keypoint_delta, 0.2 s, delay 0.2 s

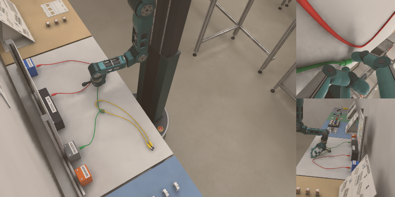R -165 1387 1058, 5 65 76, 4 -76 65, 32, tips 0 30 107, 18 11 153, -19 11 152. Base. Camera 2256, 8 84 54, 100 -10 0

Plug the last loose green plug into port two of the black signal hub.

R496501501506504496509497501t500500500i500500500m499500500 B500500500
